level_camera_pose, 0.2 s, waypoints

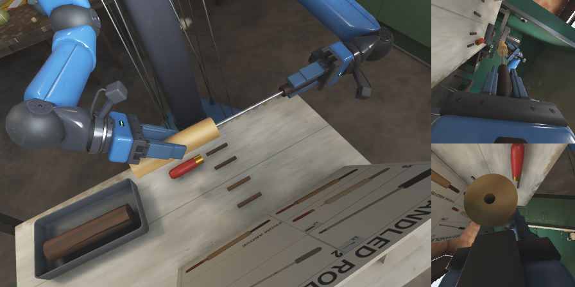R -141 401 273, 74 64 19, -44 25 86, 45. L 109 405 401, -88 1 -47, 10 -97 -21, 26. Base. Camera 541, -12 83 55, 99 14 0
R465600318574564519456525586045 L527601350412501453510403479026 B500500500

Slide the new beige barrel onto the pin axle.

R471600321574564519456526586035 L524601349412501453510402480000
